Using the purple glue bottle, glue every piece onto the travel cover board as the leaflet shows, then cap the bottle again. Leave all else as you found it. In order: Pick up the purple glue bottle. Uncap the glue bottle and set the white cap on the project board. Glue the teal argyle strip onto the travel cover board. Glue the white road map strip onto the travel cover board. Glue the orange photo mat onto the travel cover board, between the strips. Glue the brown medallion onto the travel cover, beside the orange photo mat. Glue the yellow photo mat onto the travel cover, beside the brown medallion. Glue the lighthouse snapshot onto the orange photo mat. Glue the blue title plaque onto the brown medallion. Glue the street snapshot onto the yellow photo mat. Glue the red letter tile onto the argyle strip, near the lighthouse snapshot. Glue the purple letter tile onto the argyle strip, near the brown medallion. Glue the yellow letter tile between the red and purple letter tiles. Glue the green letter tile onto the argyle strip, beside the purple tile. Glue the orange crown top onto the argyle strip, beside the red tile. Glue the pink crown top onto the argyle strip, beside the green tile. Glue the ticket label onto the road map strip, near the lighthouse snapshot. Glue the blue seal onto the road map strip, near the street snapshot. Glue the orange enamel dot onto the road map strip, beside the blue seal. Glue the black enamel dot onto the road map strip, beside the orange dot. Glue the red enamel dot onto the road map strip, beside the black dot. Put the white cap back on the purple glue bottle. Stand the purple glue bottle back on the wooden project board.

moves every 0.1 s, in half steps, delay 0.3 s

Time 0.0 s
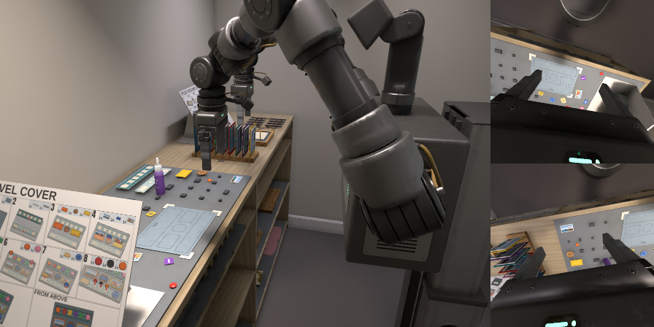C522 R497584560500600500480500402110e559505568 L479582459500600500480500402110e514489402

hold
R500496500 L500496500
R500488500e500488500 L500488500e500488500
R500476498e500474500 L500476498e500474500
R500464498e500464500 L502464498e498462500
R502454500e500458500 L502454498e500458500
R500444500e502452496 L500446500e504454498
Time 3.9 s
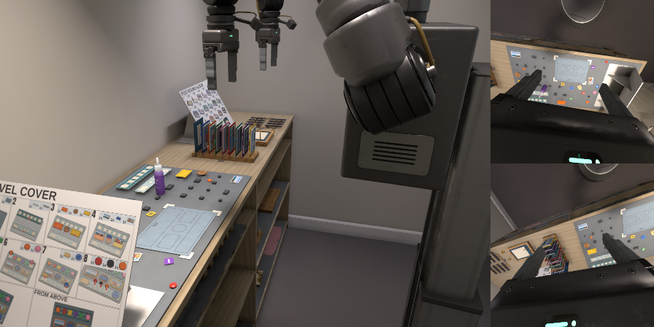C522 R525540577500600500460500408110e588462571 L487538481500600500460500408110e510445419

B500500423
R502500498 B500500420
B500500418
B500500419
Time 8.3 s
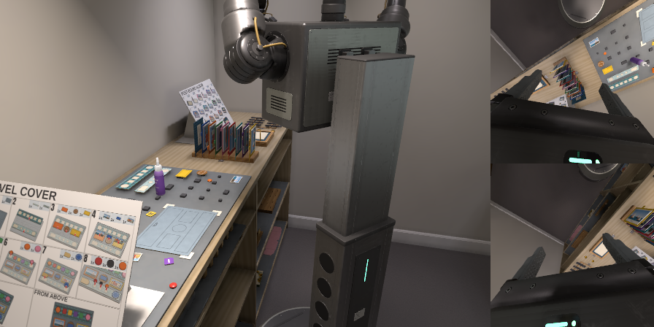C522 R584540661500600500418500443110e634462624 L502538599500600500418500443110e488445534

B500500578
B500500581
B500500582
B500500583
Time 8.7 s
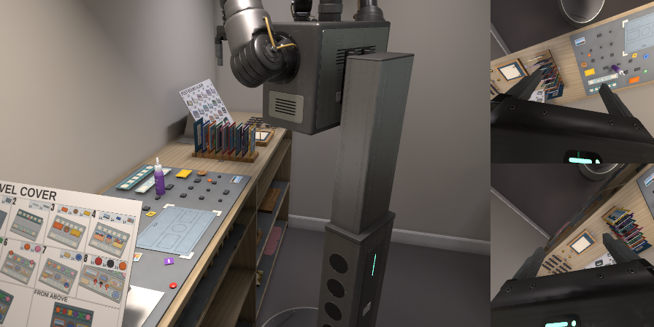C522 R547540662500600500433500426110e605462636 L481538583500600500433500426110e483445516

B500500583
B500500581
B500500580
B500500576
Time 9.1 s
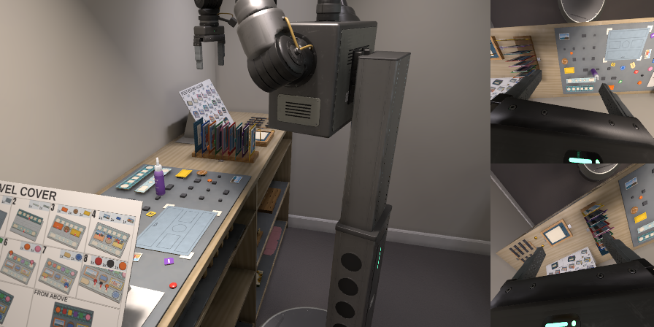C522 R509540653500600500453500412110e571462642 L465538559500600500454500411110e483445496

B500500572
R502498498 B500500567
B500500563
B500500557
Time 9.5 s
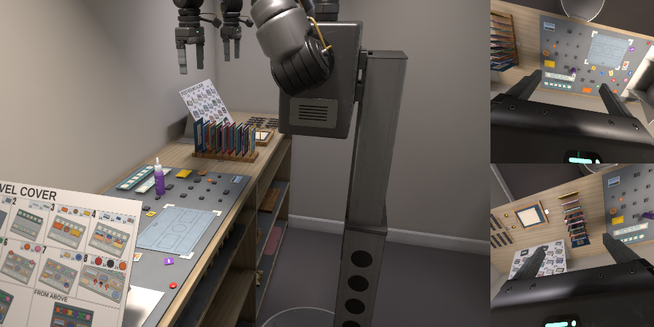C522 R476540635500600500475500403110e539462640 L454538534500600500475500403110e487445477

R502500502 B500500550
L500500502 B500500543
B500500536
B500500529
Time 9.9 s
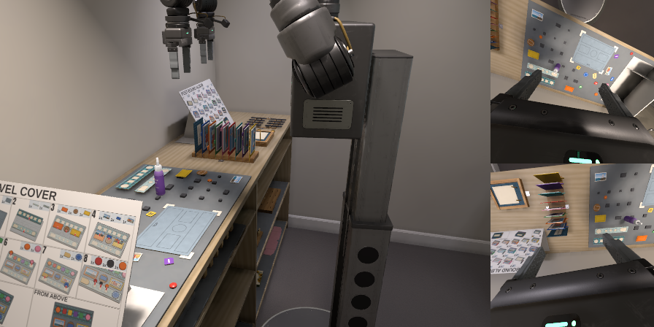C522 R455540618500600500492500400110e515462633 L451538515500600500493500400110e493445464

R504500502 B500500520
L502498502 B500500511
hold
hold
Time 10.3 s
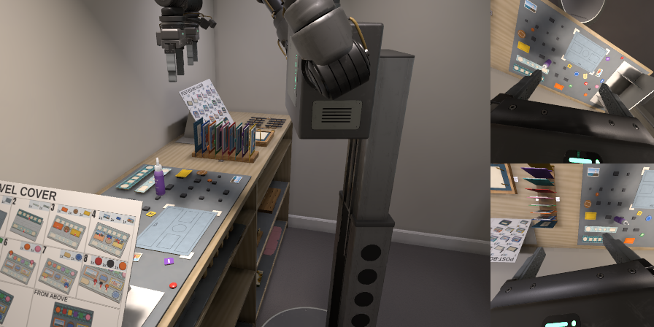C522 R445540608500600500502500400110e504462628 L450538504500600500502500400110e497445458

L502500502
hold
hold
hold
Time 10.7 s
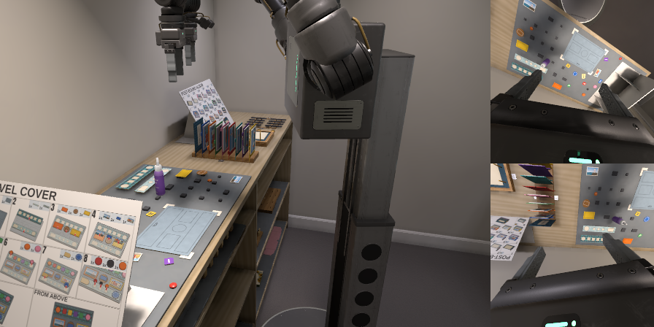C522 R445540607500600500502500400110e504462628 L450538504500600500502500400110e497445457

R500500500
R502500504500498502500
R501500510500494502500
R502500518498490504500
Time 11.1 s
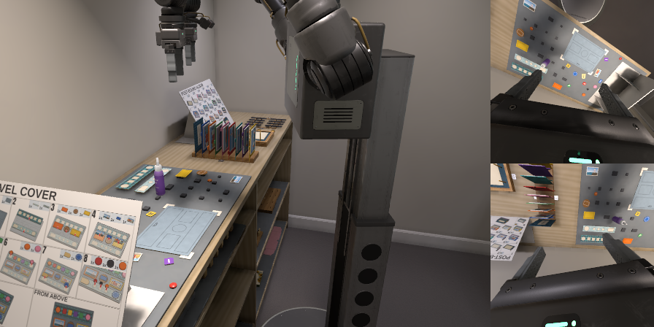C522 R445540607500600500502500400110e504462628 L450538504500600500502500400110e497445457

R504502524497486506500e521500514
R504504528497482506500e527498514
R505504535499478508500e530500519
R507506539499474510500e536506525
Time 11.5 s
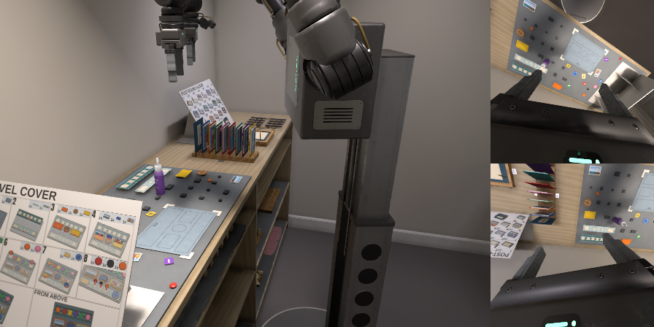C522 R445540611497600499509499400110e507462631 L450538504500600500502500400110e497445457

R508508543497470512500e542510530
R510512545497466514500e545512532
R512516549499464516500e549516534
R514522547499460516500e549520536
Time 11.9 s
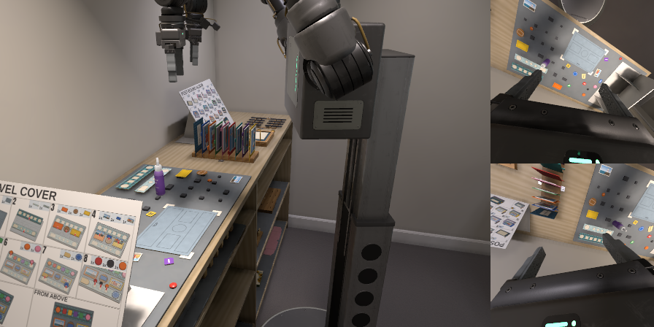C522 R447542620490599495531499405110e514463635 L450538504500600500502500400110e497445457

R514526545498456518500e551526537
R512532541498454520500e555532539
R513538535500452524500e553538537
R514542529502448526500e555544539
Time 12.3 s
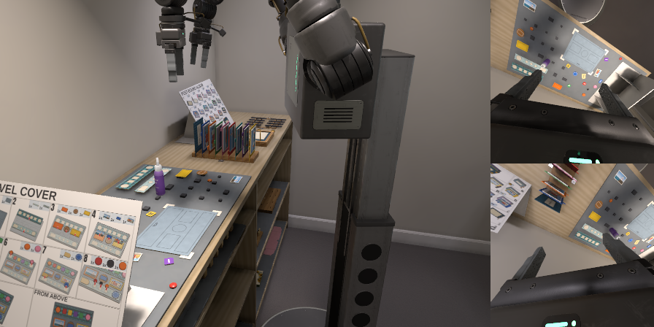C522 R449547630479597489559503419110e525467643 L451538504500600500502500400110e497445457

R512546521502444528500e551550539
R507552511503442530500e547554536
R504556500505442535500e541562534
R499558488507442539500e537566531
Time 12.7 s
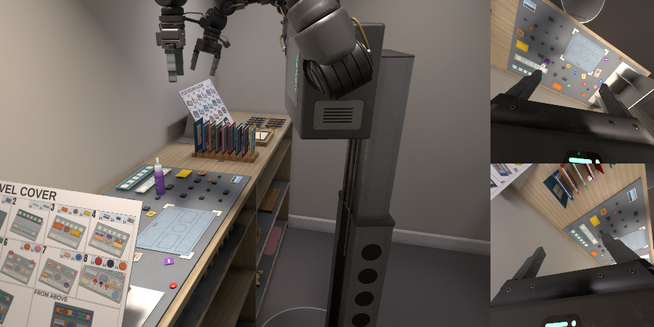C522 R452555636469593480581515443110e536477651 L450538504500600500502500400110e497445457

R494558477508440541500e531572531
R491556465510442543500e522574526
R486554451510442547500e514580523
R481548442512442549500e504576518
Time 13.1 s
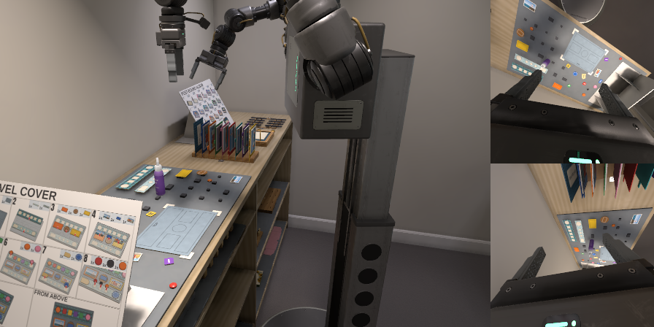C522 R452568634456584467590541483110e544491658 L450538504500600500502500400110e497445457

R476544430516444552500e497578516
R475538424517448554500e489576511
R473530417517450556500e483574509
R471524415517452558500e473564506
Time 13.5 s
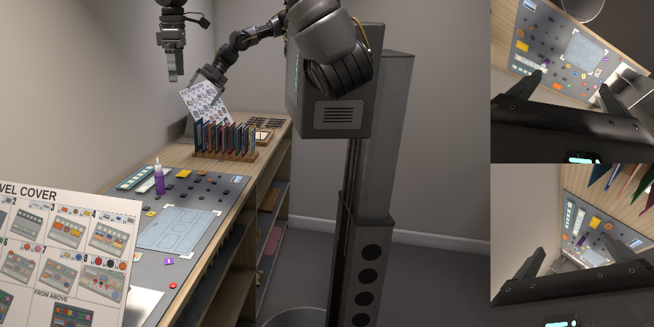C522 R448579622445569453568570523110e545508662 L451538504500600500502500400110e497445457

R472518411517456558500e462560501
R474514411519460556500
R476508410521462558500e458556494
R477502414521468558500e455548492
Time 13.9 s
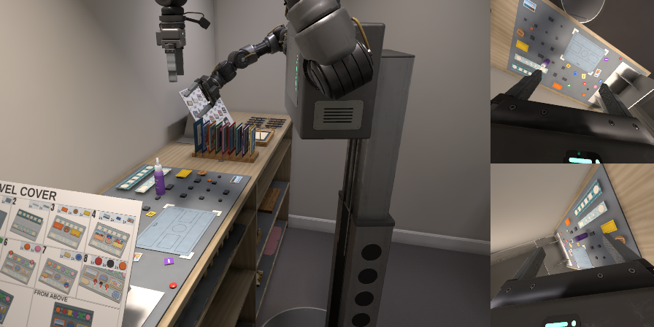C522 R441584604439551440521584550110e539522663 L451538504500600500502500400110e497445457

R481498418519470556500e451536490
R483494422519474554500e447528487
R488492425522476552500e449518488
R492492433522480550500e451516486
